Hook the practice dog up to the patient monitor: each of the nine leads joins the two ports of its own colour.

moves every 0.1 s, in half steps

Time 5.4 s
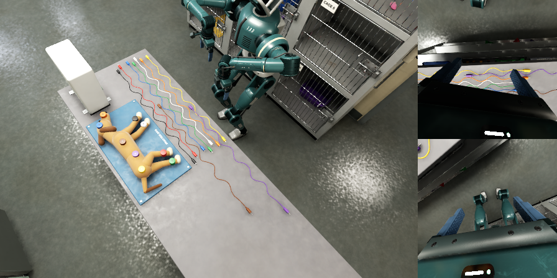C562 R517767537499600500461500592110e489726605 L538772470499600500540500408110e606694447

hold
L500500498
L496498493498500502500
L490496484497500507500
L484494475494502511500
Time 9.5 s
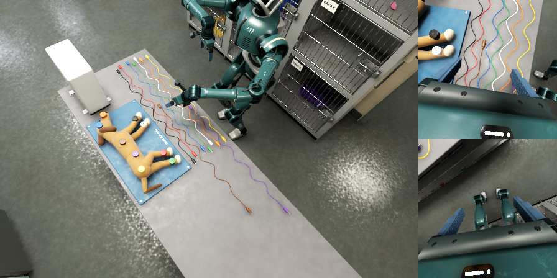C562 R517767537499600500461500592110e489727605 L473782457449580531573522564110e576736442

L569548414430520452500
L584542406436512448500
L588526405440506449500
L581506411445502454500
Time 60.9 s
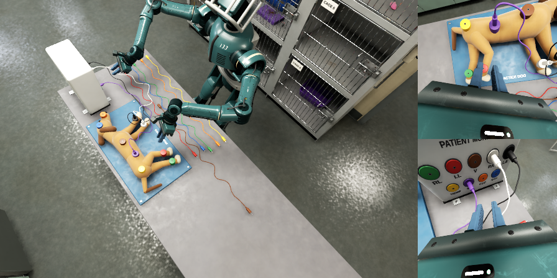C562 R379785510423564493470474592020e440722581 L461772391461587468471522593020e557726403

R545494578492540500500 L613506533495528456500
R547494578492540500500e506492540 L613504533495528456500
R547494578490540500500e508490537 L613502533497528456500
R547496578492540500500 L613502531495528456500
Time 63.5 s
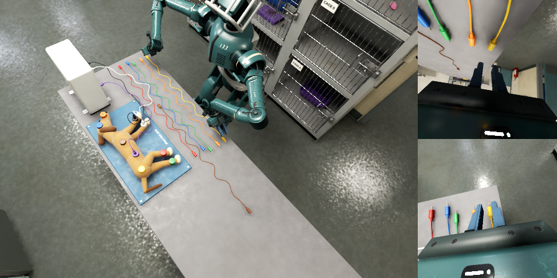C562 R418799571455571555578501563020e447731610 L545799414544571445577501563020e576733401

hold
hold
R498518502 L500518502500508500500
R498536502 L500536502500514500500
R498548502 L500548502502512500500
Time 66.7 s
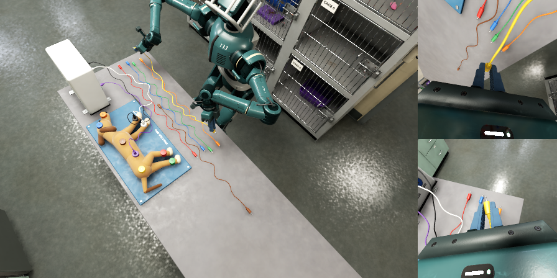C562 R408779553435568534541494591013e446721606 L526771406517590459546530583013e587724403

R462496410506462501500 L397486448505468542500
R463506406506460499500 L392500445503468542500
R463508406504460499500 L392502443503468544500
R464510408504462501500 L392502445503470544500
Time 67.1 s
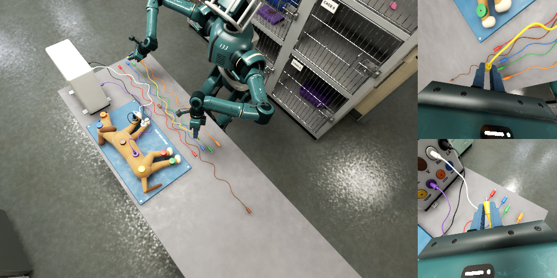C562 R399780531428567515511489599013e443719595 L501769393495593465511536593013e579723402

R463510406506460501500 L390502444503468544500
R463510406506460499500 L389502442503468542500e449500501
R463510406504460499500 L391504441505468544500e451502502
R464510408504462499500 L392506443503468544500
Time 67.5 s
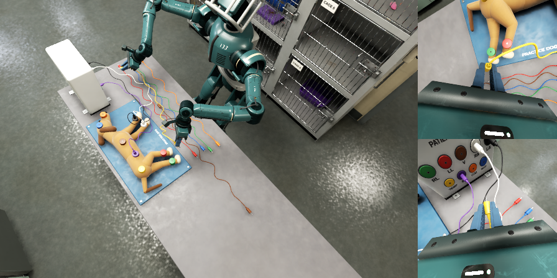C562 R392782511426567497482484597013e441720584 L478769381475590465478530593013e569723402

R462512408506462501500 L392510443503468544500
R457516413506460499500 L394516443503468542500
R452520420504460499500 L396520443503468542500
R449522435504462501500 L405520449503468544500
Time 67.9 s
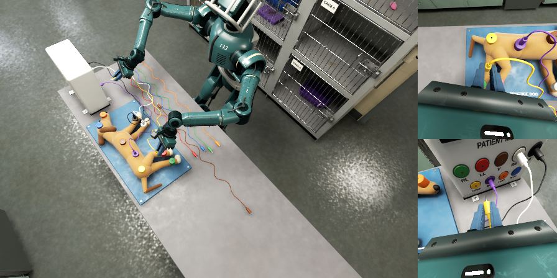C562 R382785493430568480456480588013e440723574 L455771369457581460450515585013e555727404

R452524447504462501500 L417520454503470542500
R464518465504468499500 L442516467503476534500
R477512480502478500500 L463510481502482526500
R490504492500490500500 L484504491501490514500
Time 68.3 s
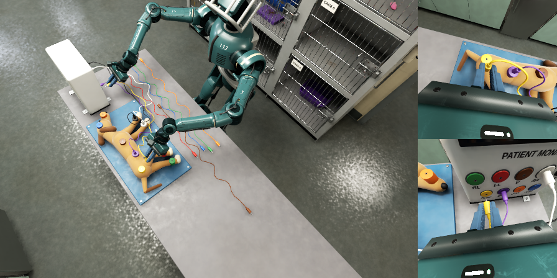C562 R376789486435569468439478577013e440727569 L445773363447571454435500576013e548732406

R498502498500496500500
hold
hold
hold
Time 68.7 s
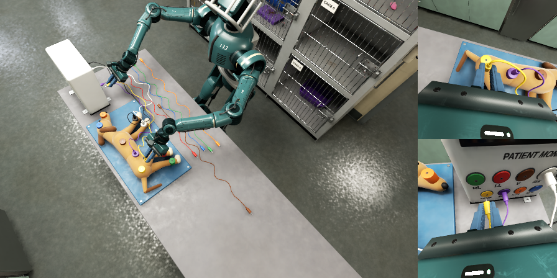C562 R376789486435569468439478576013e440727569 L444773363446571454434499575013e547733406

L500502500
hold
R500502502
hold
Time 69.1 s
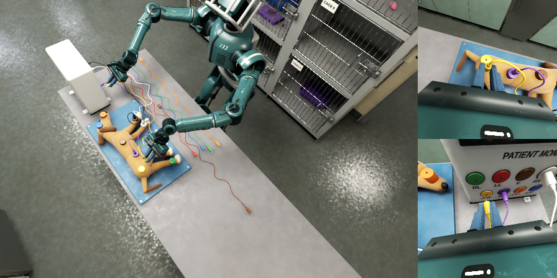C562 R376789486435569468439478576013e440727569 L444773363446571454434499575013e547733406

hold
hold
R496516501 L487502488
R490534502502500500500 L474506475
R484546499 L465512469498500500500
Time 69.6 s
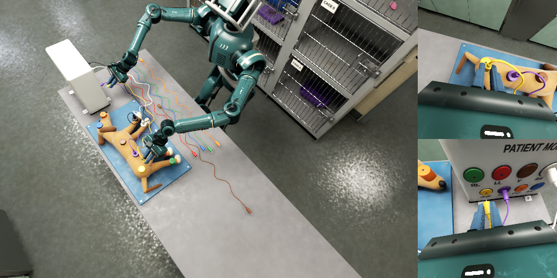C562 R375792487436569468439478576013e440729569 L443774361446571454434499575013e544734407

R481540496 L467516470
R482522494 L482518481
R486506491 L495516495
R488498490 L502514500
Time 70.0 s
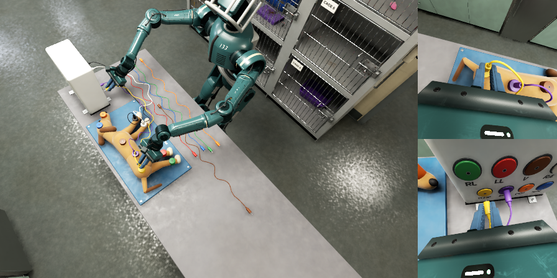C562 R371798486436570468439478576013e440733565 L437777356446570453434500575013e537736411

R490500492 L502514500
R490500492 L500514500
R490500492 L500516500
hold
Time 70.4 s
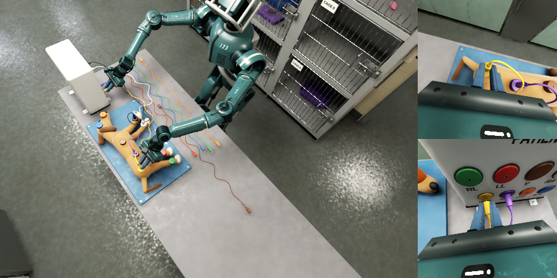C562 R369798484436570468439478576013e440734562 L437780357446570453434500575013e537738411

L500508500
hold
hold
R492500493 L500514500
R488500490 L500524500
